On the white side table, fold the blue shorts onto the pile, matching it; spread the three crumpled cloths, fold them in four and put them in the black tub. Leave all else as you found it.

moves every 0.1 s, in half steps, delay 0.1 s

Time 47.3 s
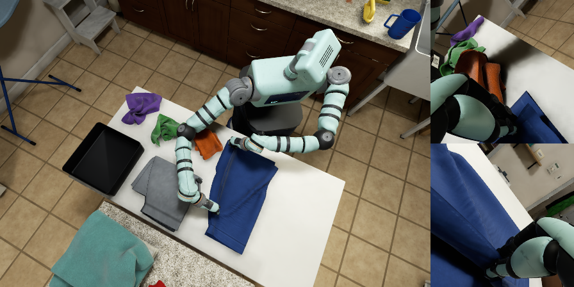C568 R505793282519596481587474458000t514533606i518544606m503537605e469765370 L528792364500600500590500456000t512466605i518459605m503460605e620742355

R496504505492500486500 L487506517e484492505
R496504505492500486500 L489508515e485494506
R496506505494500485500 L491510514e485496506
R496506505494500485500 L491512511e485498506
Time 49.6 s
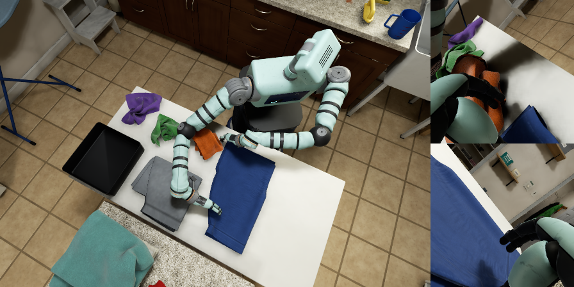C568 R501789284532591475583460460072t514497604i518582605m504582605e466766374 L523791368500600500590500456073t513504604i518418605m504419605e615736356

R503444510508504511500 L513450493500494500500i500501500
R507450510508506511500 L516456491500488500500
R513454508509508509500 L523458488500480500500
R519456509510510507500 L534460485500476500500e539452492
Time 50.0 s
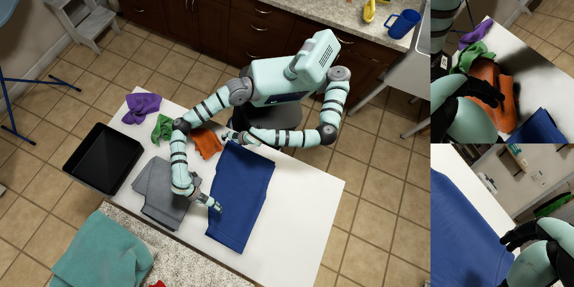C568 R503778286522595481583471453072t513497604i518582605m503582605e463757374 L527781365500600500594500467072t512503604i518419605m504418605e620728354

R525456511510512507500 L545460480500476500500e544448493
R531458512509512509500 L550460476500476500500
R534460513509512509500 L554462473500474500500
R535462511510512507500 L558464471500474500500
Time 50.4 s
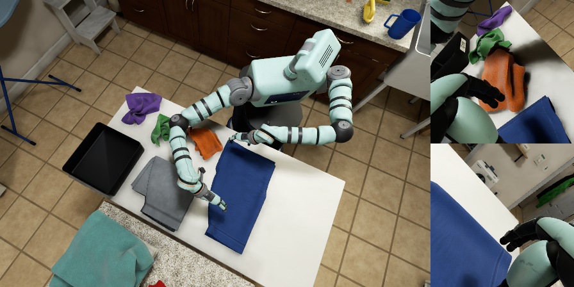C568 R508771288515598485581479445072t513497604i518582605m503582605e461748374 L537774360500600499599500483072t512503604i518419605m504418605e632716353

R538468512510510507500 L561470471502476499500
R538474512510510507500 L562476473502476499500
R538482512510512507500 L560480474500474500500
R538488512509512506500 L557486473500472500500
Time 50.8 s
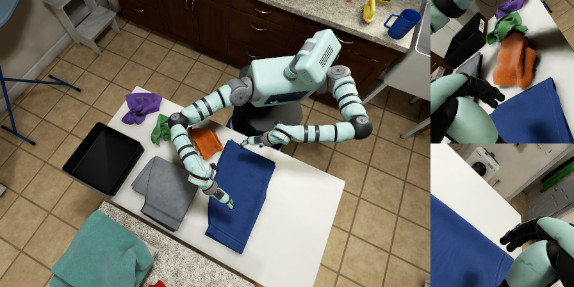C568 R516766290509599492576488436072t513497604i518582605m503582605e462741371 L550769353500600500600500503072t512503604i518419605m504418605e645708354

R537492513505512504500 L554490476500470500500
R535494514502514503500 L554492479499466498500
R536494516501514502500 L554494479499466498500
R538496515503514500500 L554494479500466500500
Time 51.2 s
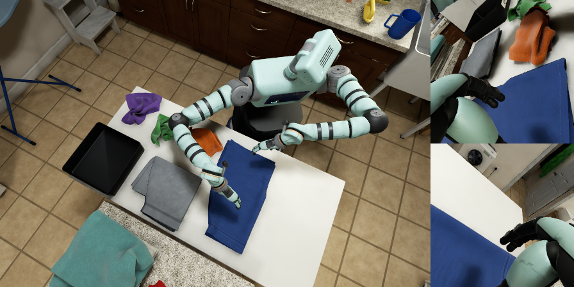C568 R524765293505600495570493429072t513497604i518582605m503582605e463738369 L562767348500600500596500527072t512503604i518419605m504418605e655701358

R539496513502516499500 L555494477500464500500
R542498514500516500500 L557494476499464498500e530474521
R542496514501514502500 L555494477500464497500e527476520
R541494515501514502500 L555494477500464500500e528482519
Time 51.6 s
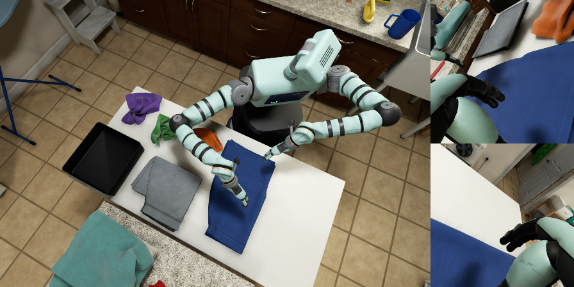C568 R532765295504600495561494421072t513497604i518582605m503582605e465738366 L574767342500600500585500552072t512503604i518419605m504418605e662695363

R541496515501514502500 L555496477500464500500
R545498514503514500500 L555496477500466500500
R546498516503514500500 L557496476500466500500
R546496516500514500500 L558494478499464498500
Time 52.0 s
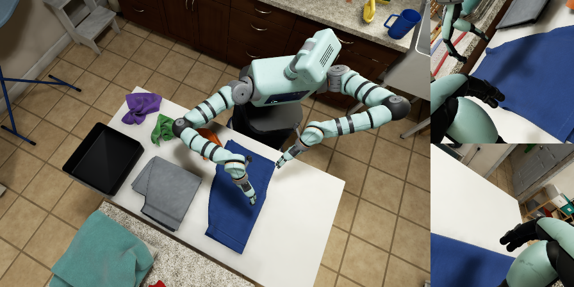C568 R541766298503600497552496415072t513497604i518582605m503582605e469738361 L586766336499600500568500573072t512503604i518419605m504418605e669693367

R546496516500516500500 L558494478500464497500
R546496516501516502500 L558496478500464500500
R548496515501514502500 L560496477500464500500
R552496517503514500500 L560496477499464498500
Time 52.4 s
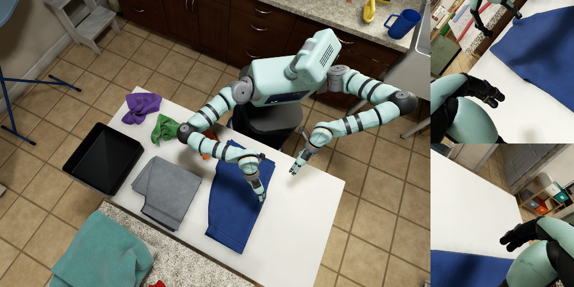C568 R551765301502600497542496409072t513497604i518582605m503582605e475738354 L598766331499600500546500589072t512503604i518419605m504418605e675691371

R552496517503514500500 L560496477499464498500
R552496517500514500500 L560496477500466500500
R552496517500516500500 L560496477500466500500
R552496517501516502500 L561496478499464498500e509492513
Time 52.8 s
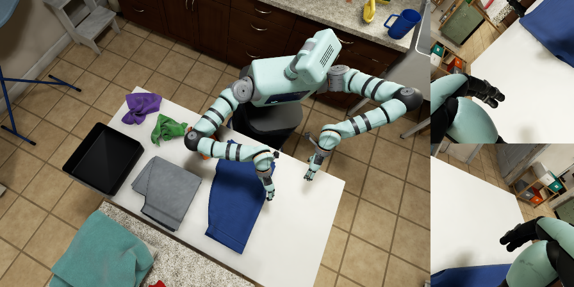C568 R564765305501600498529498404072t513497604i518582605m503582605e484737346 L613766325499600500517500599072t512503604i518419605m504418605e680690375

R553496519501514502500 L562496477499464498500e507492513
R553496519503514500500 L562496477500464500500
R555496517503514500500 L562498477502464499500
R552496517501514502500 L558498478500466497500
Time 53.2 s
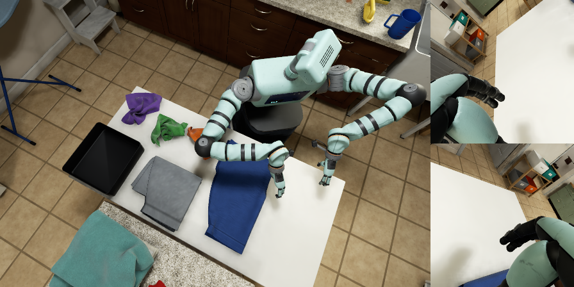C568 R576765308500600500519500402072t513497604i518582605m503582605e496734339 L627766319500600501490499599072t512503604i518419605m504418605e682689378

R533496511500508500500 L535496487499480498500
R512496506
hold
R497498502500500500500
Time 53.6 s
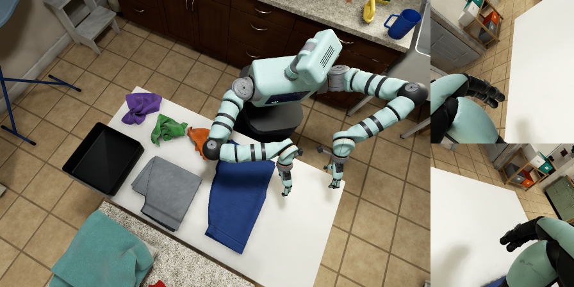C568 R579765309500600500516500401072t513497604i518582605m503582605e501733337 L630765318500600500484500599072t512503604i518419605m504418605e683689378

hold
hold
L498498501
R498498501
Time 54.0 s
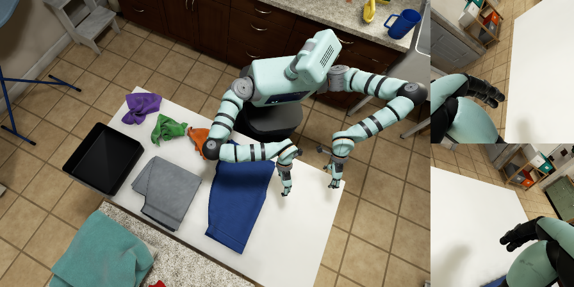C568 R579765309500600500516500401072t513497604i518582605m503582605e501733337 L630765318500600500484500599072t512503604i518419605m504418605e683689378

hold
hold
hold
B500500497
B502502488
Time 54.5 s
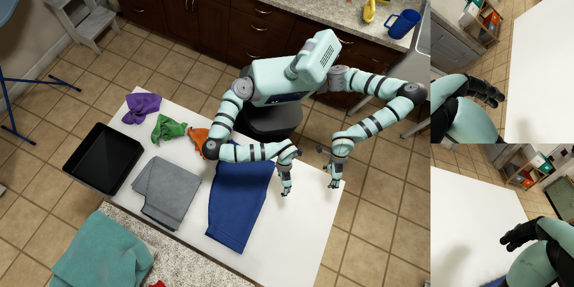C568 R578766309500600500516500401072t513497604i518582605m503582605e500733337 L630765318500600500484500599072t512503604i518419605m504418605e682689378

B503504475
B505505462
B507506450
B508508441
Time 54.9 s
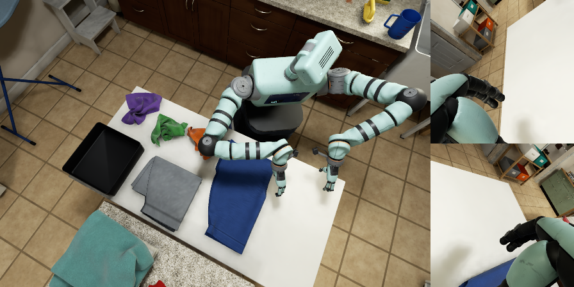C568 R568766308500600500507500400072t513497604i518582605m503582605e492733345 L620765313500600500493500600072t512503604i518419605m504418605e677689365

B509509434
B510509429
B510510426
B510510426
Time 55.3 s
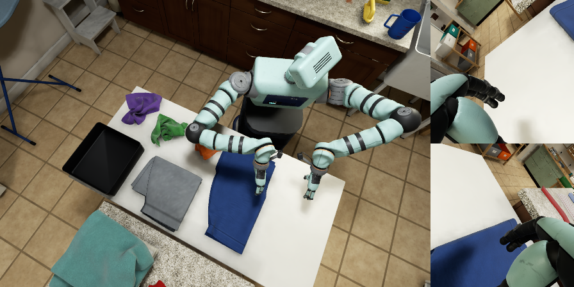C568 R545766310500600500487500401072t513497604i518582605m503582605e478733363 L597766304500600500514500599072t512503604i518419605m504418605e663689343

B510509428
B510508433
B508508440
B507507450
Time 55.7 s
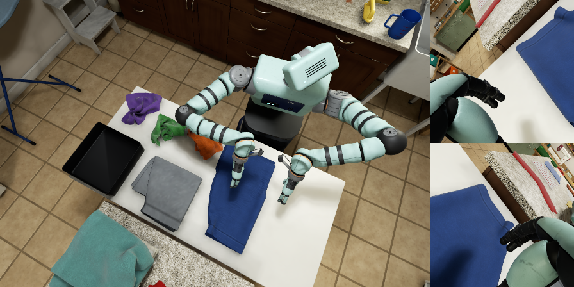C568 R520766318500600500464500407072t513497604i518582605m503582605e468733382 L569766300500600500536500593072t512503604i518419605m504418605e645689325

B505505461
B503504473
B502502486
hold
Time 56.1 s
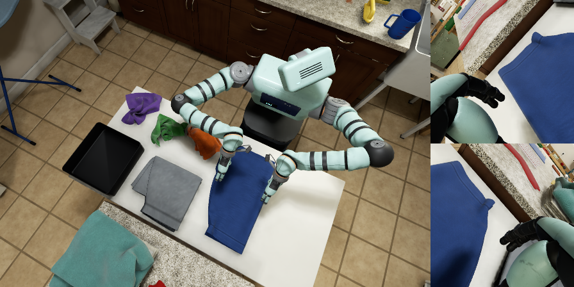C568 R512766323500600500456500410072t513497604i518582605m503582605e465733391 L559766300500600500544500590072t512503604i518419605m504418605e637689319

hold
hold
R501500502 L501500502
R501516502 L501516502
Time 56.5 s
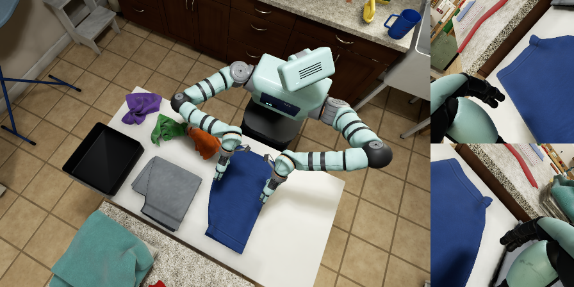C568 R512766323500600500456500410072t513497604i518582605m503582605e465733391 L559766300500600500544500590072t512503604i518419605m504418605e637689319

R501534502 L503534500
R498546501 L502546499
R498550501 L503552498
R498554501 L503554498
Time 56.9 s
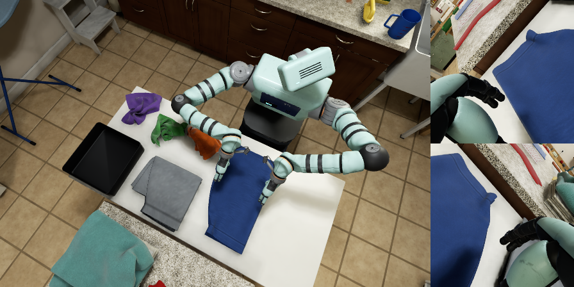C568 R511774323500600500456500410072t513497604i518582605m503582605e465740392 L559774300500600500544500590072t512503604i518419605m504418605e634694315

R500554500 L503554500
R501552502 L503552500500498500500
R500548503 L503550500
R500544503 L501544502
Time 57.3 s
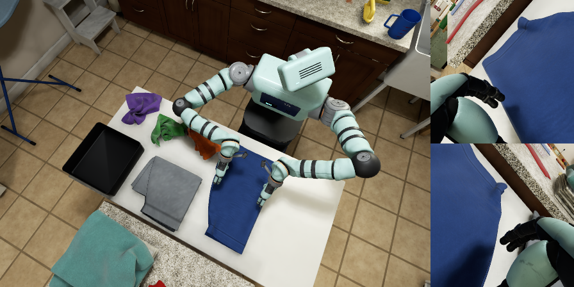C568 R511786322500600500456500410072t513497604i518582605m503582605e465748393 L559786299501600500544500590072t512503604i518419605m504418605e631701312

R501538502 L501538502498500501500
R501532502 L501532502e486524491
R501530502 L501528502e484518492
R501524502 L501524502
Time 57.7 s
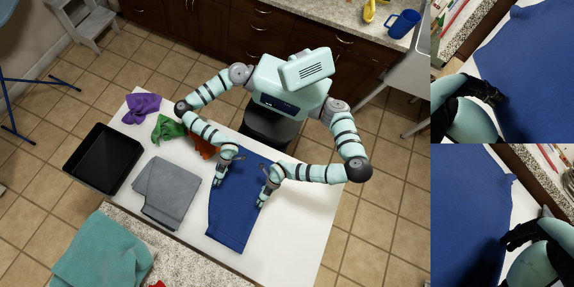C568 R511795322500600500456500410072t513497604i518582605m503582605e465753394 L559795299500600500544500590072t512503604i518419605m504418605e628706310

R501520502 L501520502
R501512502 L501512502
R502508503 L501508502
L501504502
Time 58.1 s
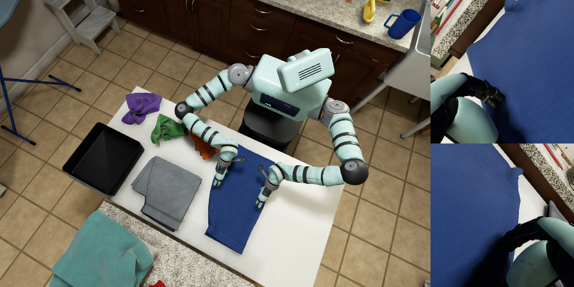C568 R511800322500600500456500410072t513497604i518582605m503582605e466755394 L559800299500600500544500590072t512503604i518419605m504418605e627709309

R501502502
hold
Ri500499500
Rt500504500i500497500m500497500 Lt500497500i500503500m500504500
Rt500506500i500495500m500495500 Lt500494500i500505500m500506500
Ri500494500m500494500 Li500505500
Rt500507500i500494500 Lt500494500i500505500m500506501
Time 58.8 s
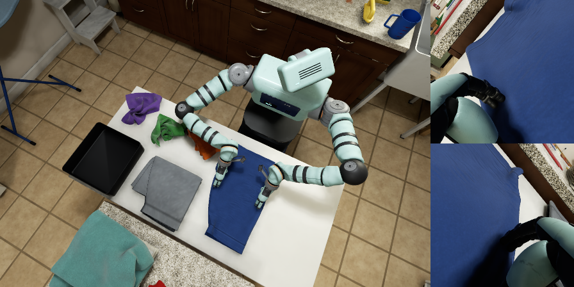C568 R511800322499600500456499410068t513499604i517580605m503580605e466756394 L559800299500600499544501590067t513500604i518422605m504420605e627709309

Rt500507500i500494500m500494500 Lt500494500i500506500m500506501
Rt500507500i500494500 Lt500494500
Rt500507500i500494500m500495500 Lt500494500i500506500m500505500
Rt500507501i500493501m500495501 Lt500494500i500505500m500505500
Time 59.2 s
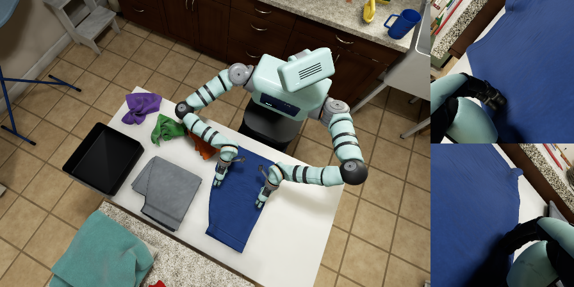C568 R511800322499600500456500410059t513503604i517575605m503575605e466756394 L559800299500600499544501590057t512495604i518427605m504424605e627709309

Rt500507501m500495501 Lt500494500i500505500m500505500
Ri500494500m500495500 Li500505500m500505500
Ri500496500m500495500 Lt500495500i500505500m500505500
Ri500496500m500495500 Lt500495500i500505500m500505500
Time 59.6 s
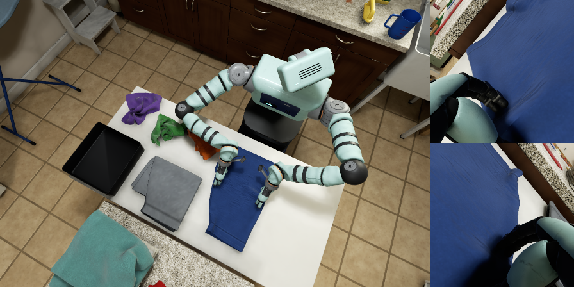C568 R511800322500600500456500410050t512507605i518570605m503570605e466756394 L559800299500600499544501590048t512491604i518433605m504428605e627709309

Ri500495500m500495500 Li500505500m500505500
Rm500495500 Lt500495500i500505500m500505500
Ri500495500m500495500 Li500505500m500505500
Rt500499500i500495500m500495500 Lt500496500i500505500m500505500
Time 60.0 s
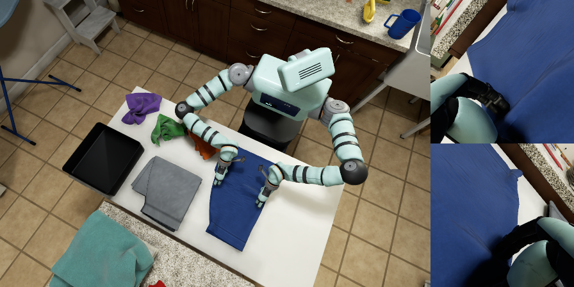C568 R511800322500600500456500410047t512507605i518567605m503566605e466756394 L559800299500600499544501590041t513488604i518438605m504431605e627709309

Ri500495500m500495500 Lt500496500i500505500m500505500
Ri500494500m500495500 Lt500496500i500505500m500505500
Ri500494500m500495500 Lt500495500i500505500m500505500
Ri500494500m500495500 Li500506500m500505500
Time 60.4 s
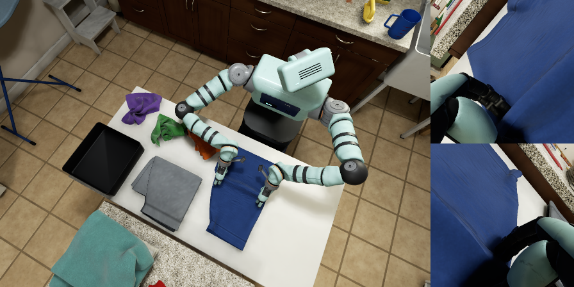C568 R511800322500600500456500410044t512506605i518563606m503562605e466756394 L559800299500600499544501590035t513486605i518442606m504435605e627709309

Ri500494500m500495500 Lt500495500i500506500m500505500
Ri500493500m500495500 Lt500495500i500506500m500505500
Ri500493500m500495500 Lt500495500i500507500m500505500
Ri500493500m500495500 Lt500494499i500507499m500505500
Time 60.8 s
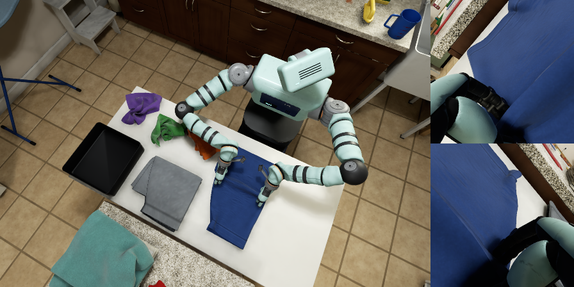C568 R511799322499600500456499410038t512506605i518557606m503557605e466756394 L559800299500600499544501590027t513484605i518447606m504440605e627709309

Ri500492499m500495500 Lt500494500i500508499m500505500
R502504503502498499500i500491499m500495500 Lt500493500i500508499m500505500
Ri500491499m500495500 Lm500505500
Rm500495500 Lt500498500i500508499m500505500
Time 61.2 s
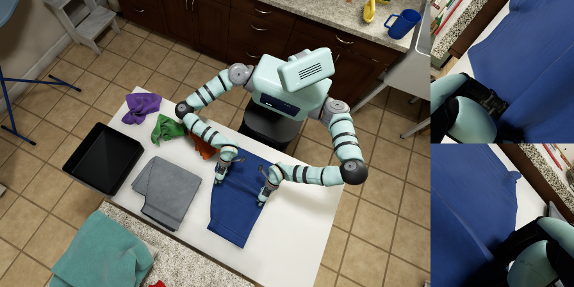C568 R511799322500600500457500410032t512506605i518550606m503551605e466756394 L559800299500600499544501590020t513481605i518453606m504445605e627709309

Ri500499499m500495500 Lt500498499i500503499m500505500
Rm500495500 Lm500505500
Rm500495500 Lm499505500
Rm500495500 Lm499506500
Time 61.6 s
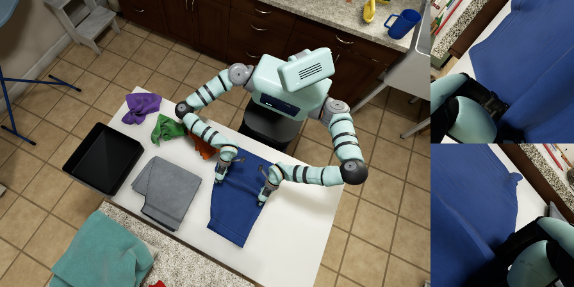C568 R511799322500600500457500410029t512506605i518548605m503547605e466756394 L559800299500600499544500590018t513482605i518454606m504449606e627709309

Rm500495500 Lm500506499
Rt500503500m500499500 Lm500504499
Rt501520498i499491497m500494497 Lt501482496i499511496m501506497
Rt503535492i499482492m501490494 Lt503468488i498520490m501510494
